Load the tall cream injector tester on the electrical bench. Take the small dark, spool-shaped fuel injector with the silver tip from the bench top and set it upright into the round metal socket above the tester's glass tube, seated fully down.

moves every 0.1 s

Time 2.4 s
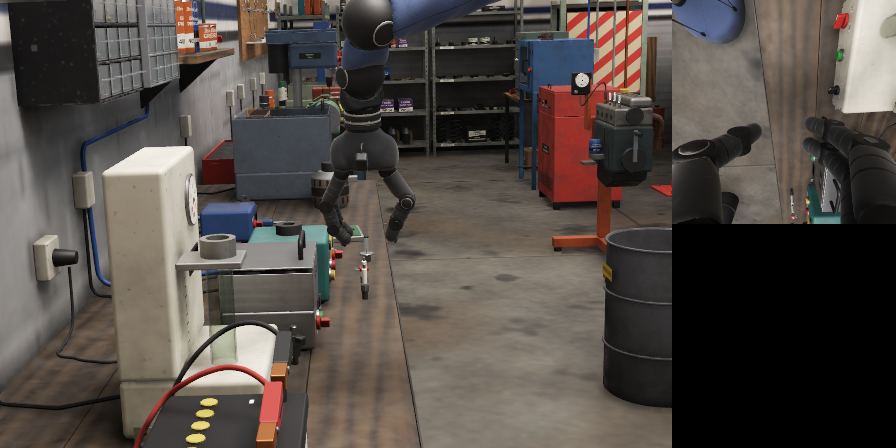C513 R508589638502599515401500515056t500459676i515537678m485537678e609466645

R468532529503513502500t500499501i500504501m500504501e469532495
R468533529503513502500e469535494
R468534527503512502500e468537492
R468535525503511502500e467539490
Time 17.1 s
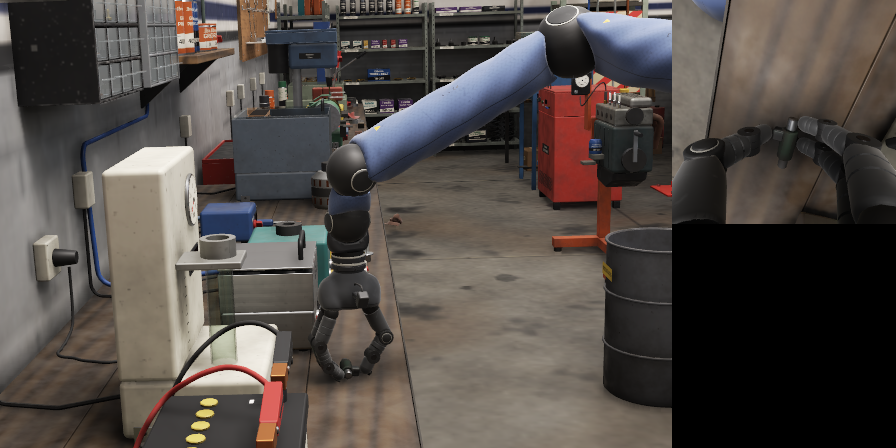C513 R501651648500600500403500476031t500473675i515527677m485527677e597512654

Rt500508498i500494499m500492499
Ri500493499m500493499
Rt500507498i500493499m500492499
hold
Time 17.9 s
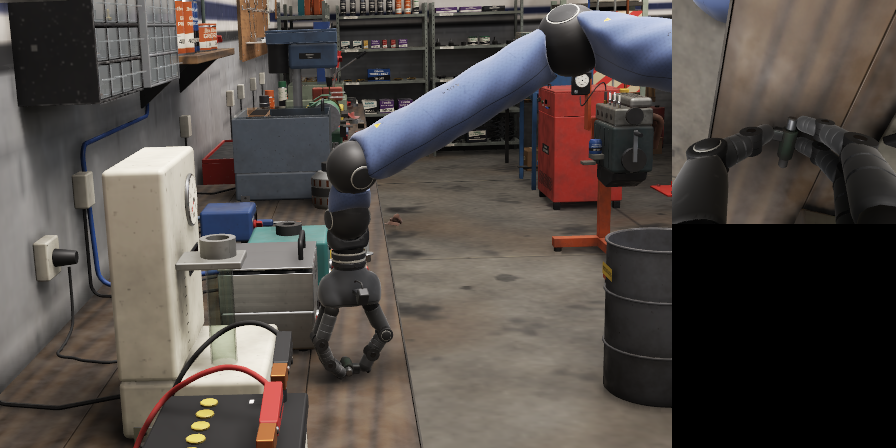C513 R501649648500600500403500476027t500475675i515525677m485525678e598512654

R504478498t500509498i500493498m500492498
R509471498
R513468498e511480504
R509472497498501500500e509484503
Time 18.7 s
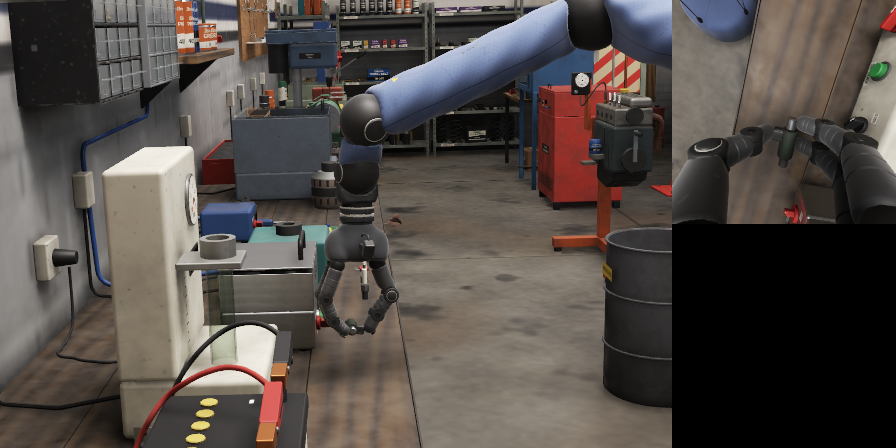C513 R503628644496599489402494482027t500475676i515525677m485525677e608501659

R493463484486508506500e526502517
R494463484485508507500e526505517
R493465484485508507500e528510518
R494467485484509507500e529515519
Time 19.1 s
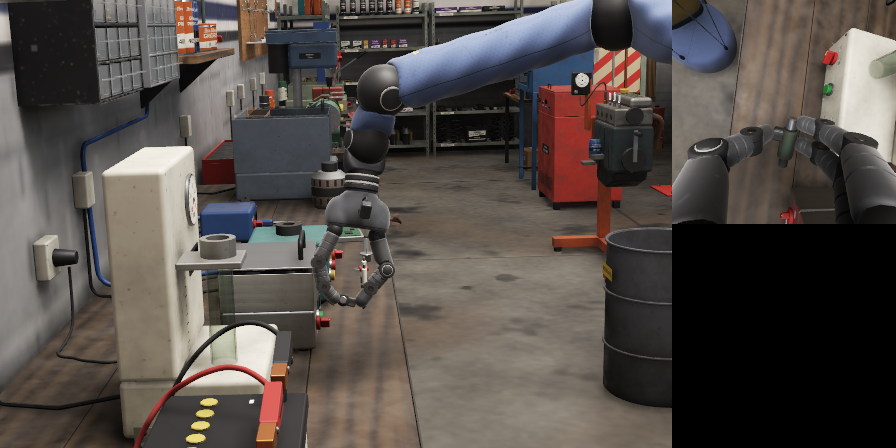C513 R500614638484594471402482496027t500475676i515525677m485525677e619502667

R494469486484509507500e528518518
R494470487484509507500e529521518
R494471486484508507500e528524517
R494471487484508507500e527526516
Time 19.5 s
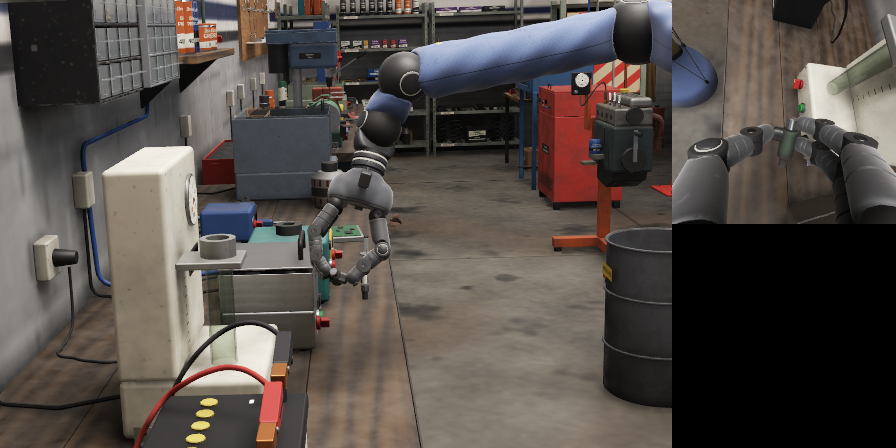C513 R497601632471584454404474513027t500475676i515525677m485525677e631508674

R494471487484508508500e528527515
R495473487484509508500
R495473487484509507500
R494473486484509507500
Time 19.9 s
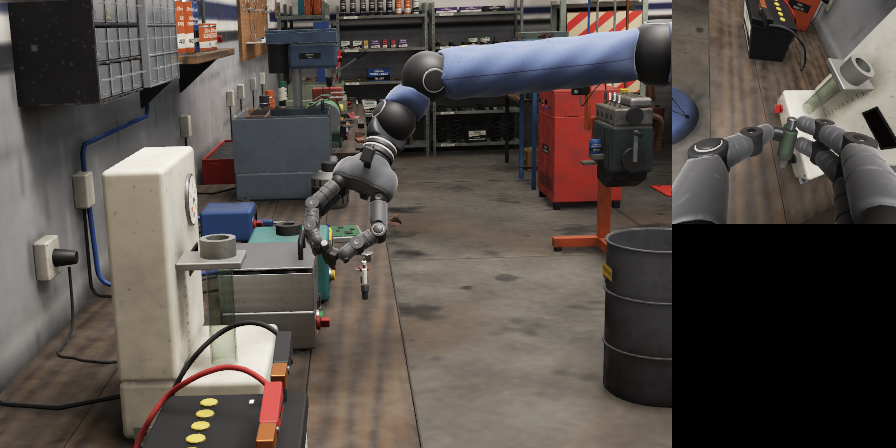C513 R495590627457569442410470531027t500475676i515525677m485525677e642519679

R492474486484509508500
R491475486484508508500
R490475485484508508500
R488475484484509508500e515536504
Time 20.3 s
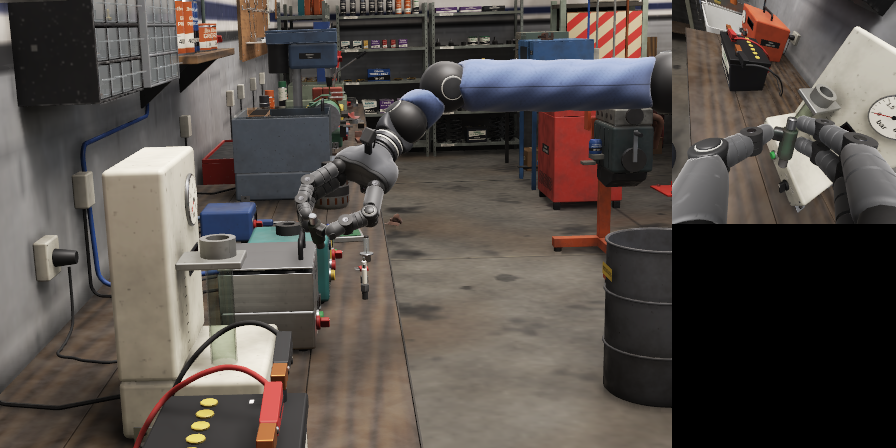C513 R491580622445553435416469545027t500475676i515525677m485525677e650532682

R485476484484509508500
R483477483484509508500
R480479482483509508500
R477480481483509508500
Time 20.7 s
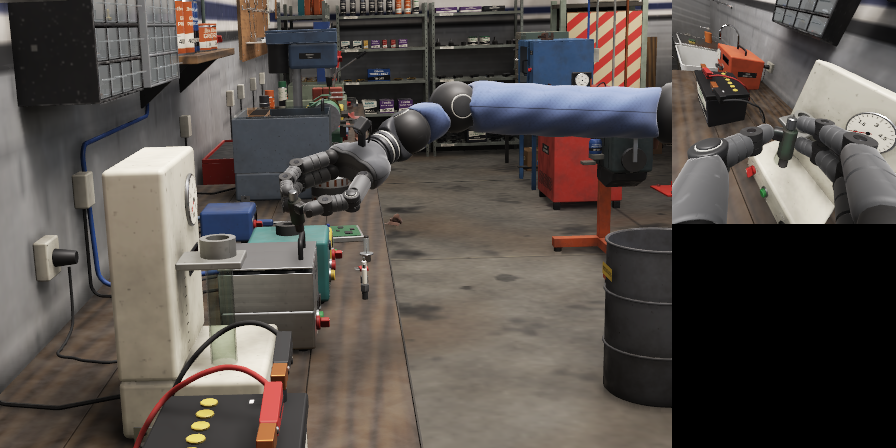C513 R483570614431530434427475564027t500475676i515525677m485525677e653547682

R474482481484509508500e492542492
R470484480485509508500e487541489
R468485480485509507500e482543486
R468489481486508506500e480539485
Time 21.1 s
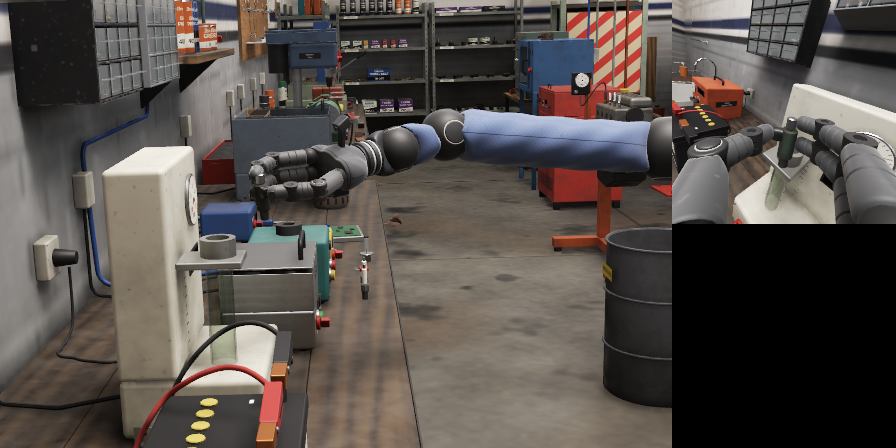C513 R470563607422510438438483576027t500475676i515525677m485525677e647562678

R472492485489507506500e481532486
R479495489493505505500
R486498492495503503500
R487499495
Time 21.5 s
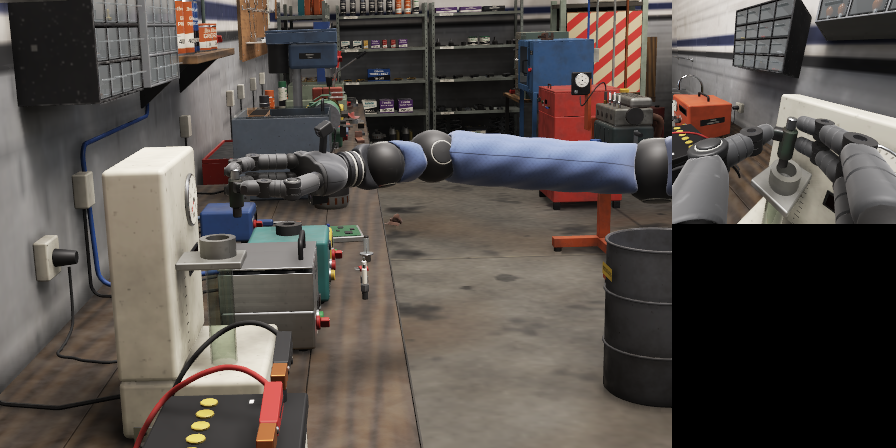C513 R462561604419501442442487581027t500475676i515525677m485525677e641571674

R485501496
R484501497
R486502498
R489501498
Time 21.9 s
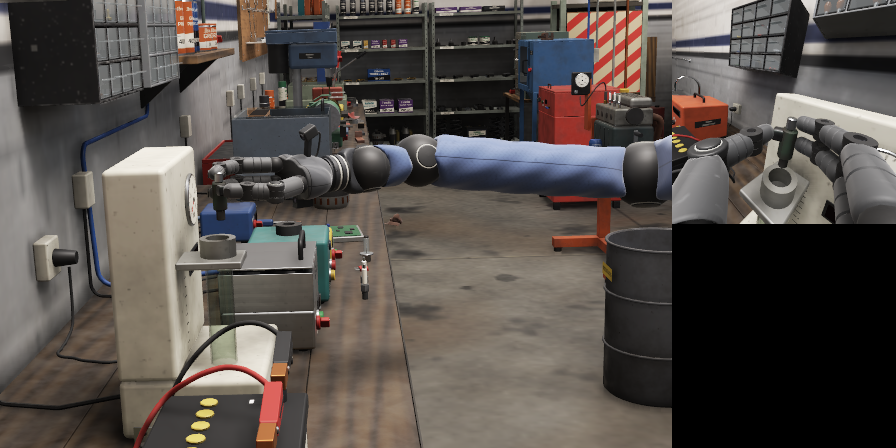C513 R455562603418500442443488581027t500475676i515525677m485525677e635572671

R494500499
R497499499
hold
hold
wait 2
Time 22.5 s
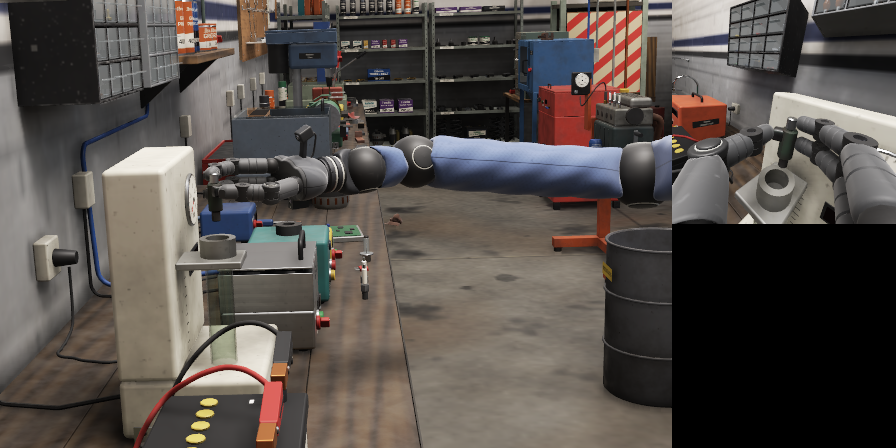C513 R454562603418500442443488581027t500475676i515525677m485525677e634573670

hold
R500499498
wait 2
R500503497
R500509497
R500514497e500507498
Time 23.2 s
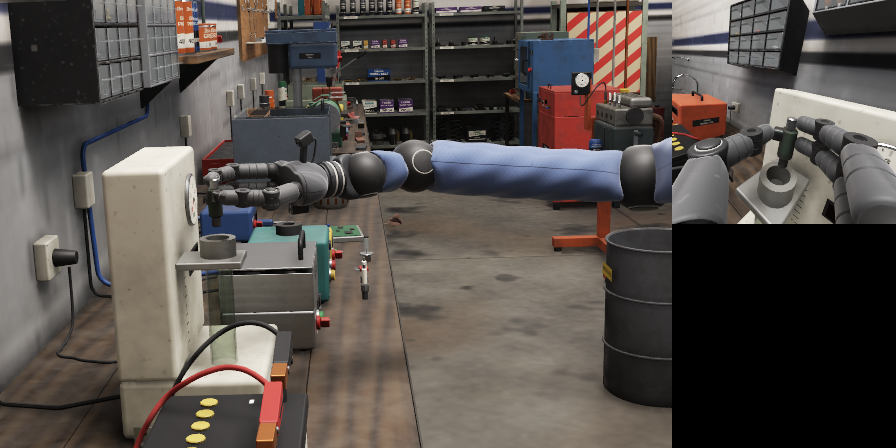C513 R454564603418500442443488581027t500475676i515525677m485525677e634574670

R500517497e501508498
R500518497e501510497
R500518497e500510496
R500513498e500508497
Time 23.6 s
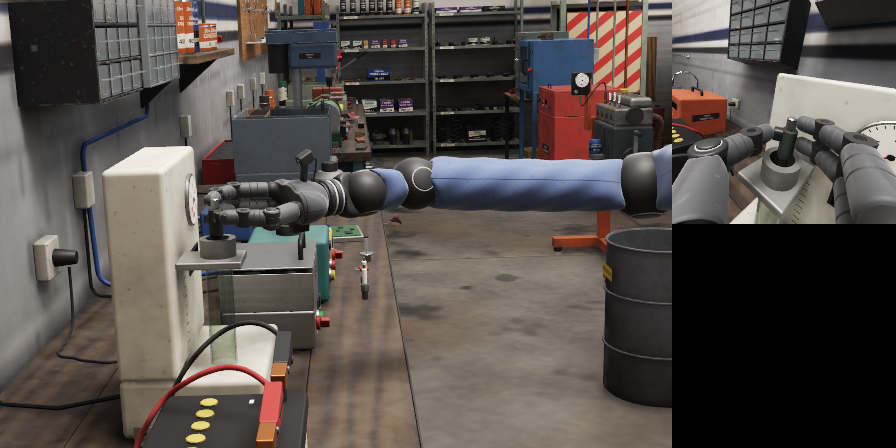C513 R454573603418500442443488581027t500475676i515525677m485525677e634577669

R500510498e500506498
R500507498e500505498
R500504498e500504498
R500502498e500502499
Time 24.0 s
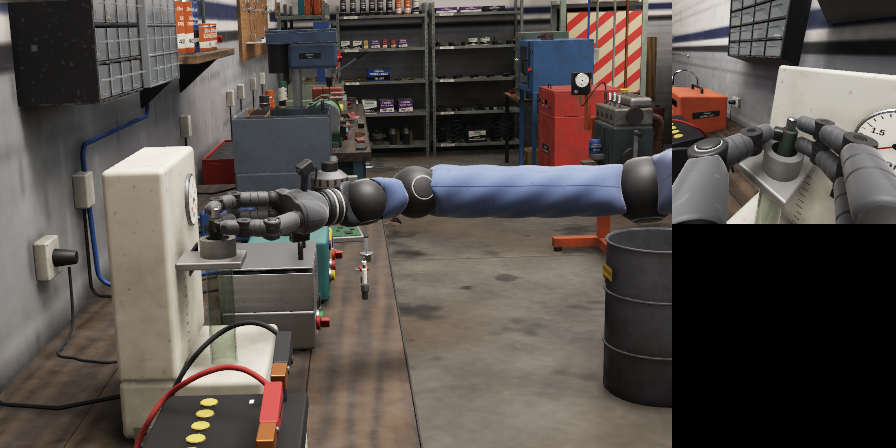C513 R454576603418499442443488581027t500475676i515525677m485525677e634579668

hold
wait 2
R500500498500500500500t500505498i500497499m500495499
Rt500501500i500499500m500499500
Rt500498500i500502500m500502500
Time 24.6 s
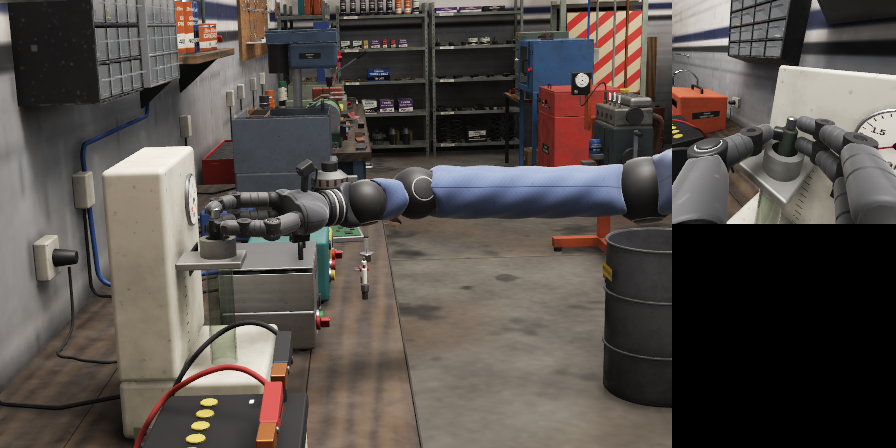C513 R454576603418499442443488581028t500475676i515525677m485525678e634579668

Rt500497500i500503500m500503500
Rt500496500i500504500m500504500
Rt500491500i500508500m500508500
Rt500484501i500516501m500519500
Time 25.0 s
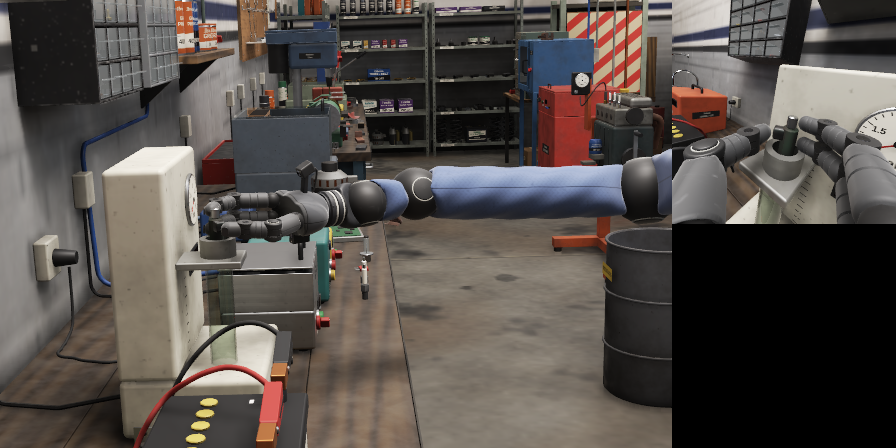C513 R454576603418499442443488581035t500471676i515528677m485528678e634579668

Rt500483501i500516501m500522500
Ri500512500m500513500
Rt500494500m500504500
Rm500498500
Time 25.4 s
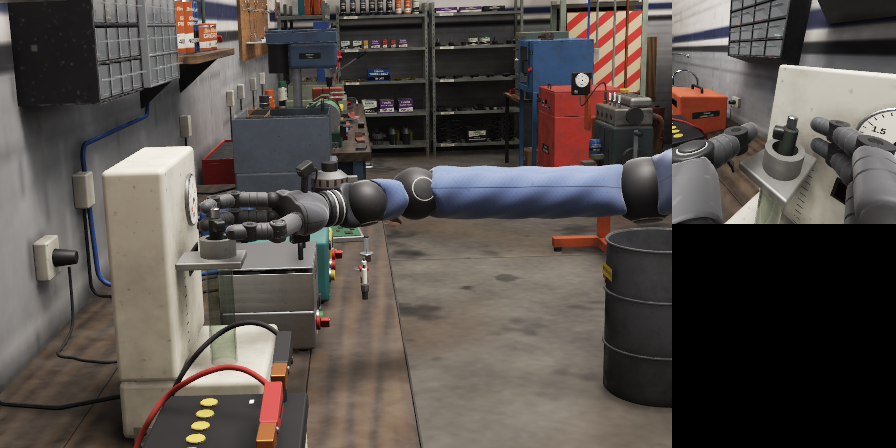C513 R454576603418499442443488581070t500454677i515545678m485548678e634579668

Ri500501500
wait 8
R502499500
R506498502
R511496506
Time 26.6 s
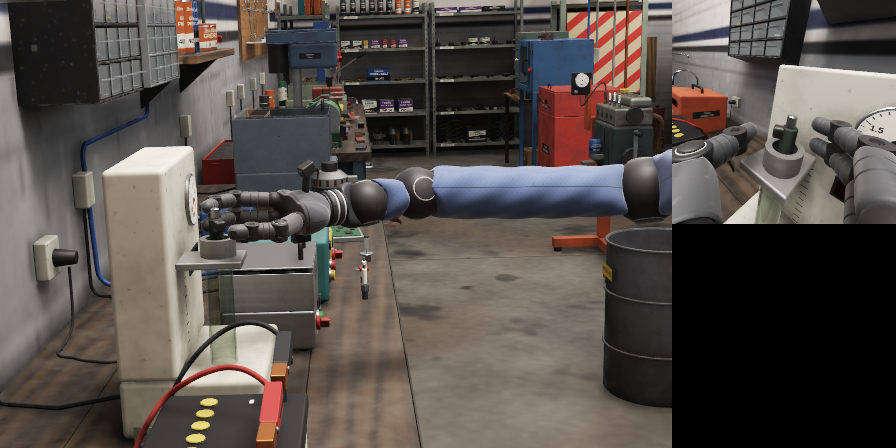C513 R455576603418499442443488581070t500453677i515546678m485546678e636579669

R515495509
R520494513
R524493515e524495510
R529491518e529492512
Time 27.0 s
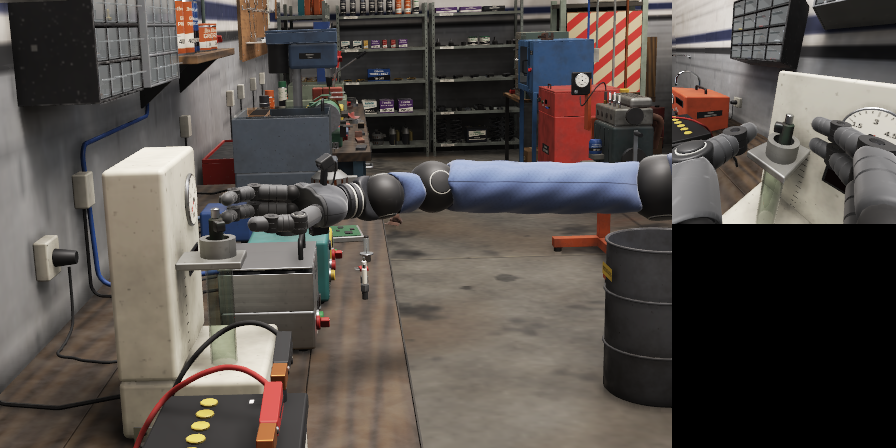C513 R463574609418499443443488581070t500453677i515546678m485546678e644578672

R531489520e532494511
R530489519e530494510
R524491515e525494508
R517493511
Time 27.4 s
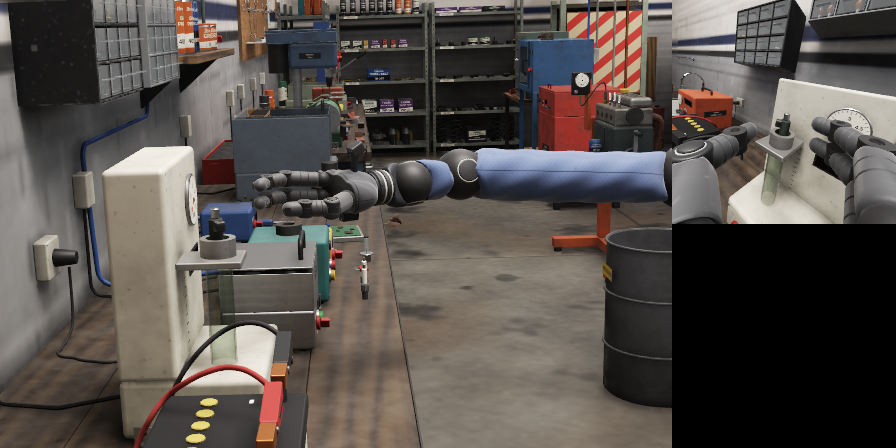C513 R474570617418499443443488581070t500453677i515546678m485546678e657575677

R511495506
R506496503
R503497500
hold
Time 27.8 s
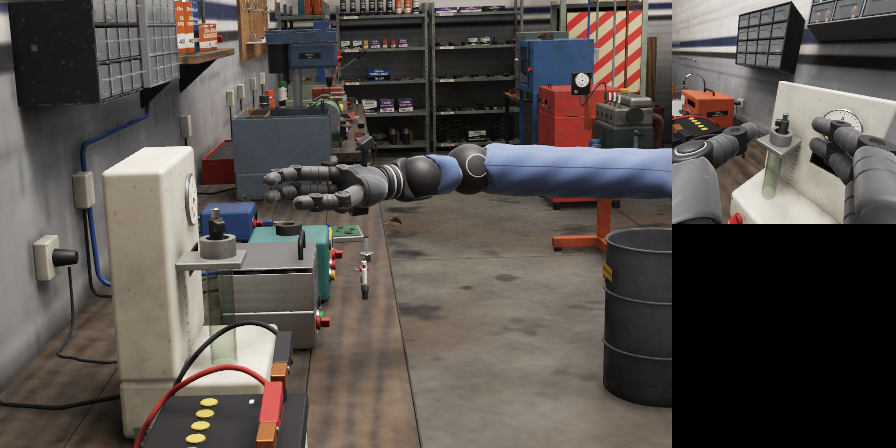C513 R478569620418499443443488581070t500453677i515546678m485546678e660574678

hold
hold
R500499498
hold
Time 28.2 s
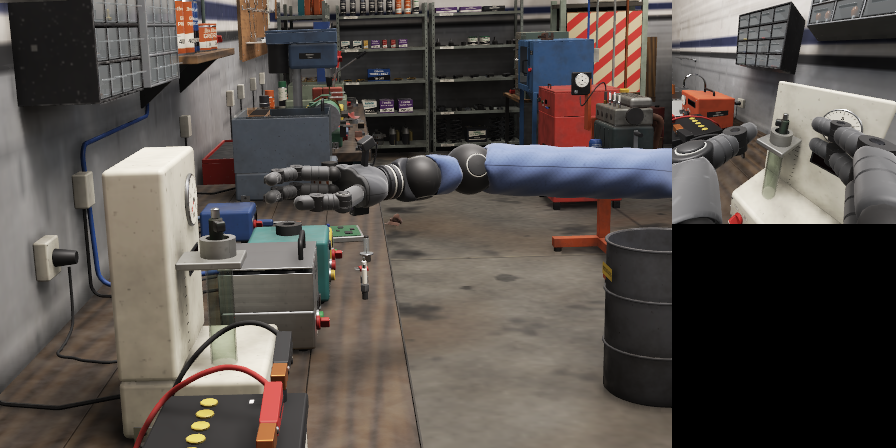C513 R479569620418499442443488581070t500453677i515546678m485546678e660574678

hold
hold
hold
hold
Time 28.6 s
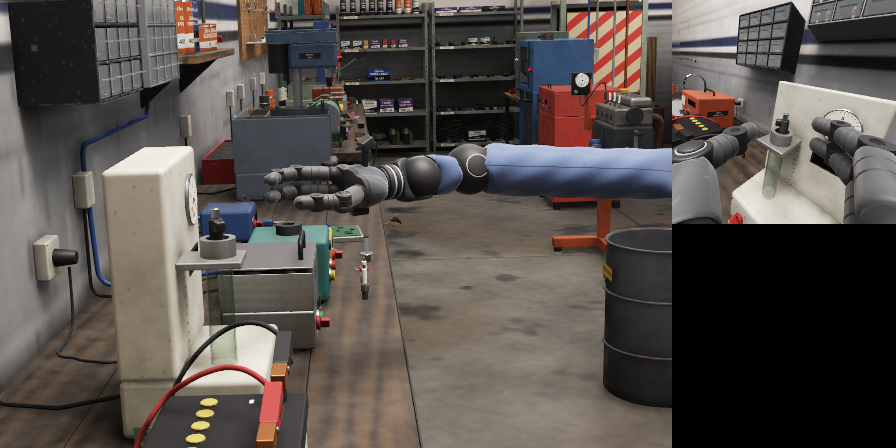C513 R479569620418499442443488581070t500453677i515546678m485546678e660574678

done
